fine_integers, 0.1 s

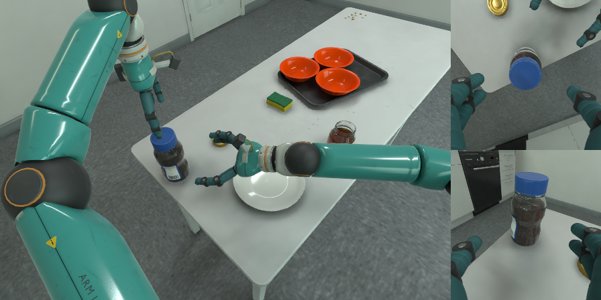R 561 271 119, 29 90 -32, 96 -26 14, 112, tips 0 -65 145, 12 64 146, -12 64 146. L 603 380 240, 0 1 -100, -97 -25 0, 104, tips 0 61 145, 12 -60 147, -12 -60 147. Camera 178 176 611, 64 8 -77, 3 -100 -9
56110,27083,11873,-16375,-13884,-13117,11201,0,-6527,14529,1152,6385,14644,-1151,6384,14644,60346,38007,23979,-24779,19207,47,10414,0,6135,14538,1151,-5989,14684,-1151,-5988,14684

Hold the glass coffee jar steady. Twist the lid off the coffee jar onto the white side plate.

56768,29710,11070,-16238,-12058,-13193,11230,0,-6529,14530,1151,6376,14620,-1151,6375,14620,60341,38010,24056,-24778,19209,34,10402,0,6137,14512,1151,-6028,14676,-1151,-6028,14676
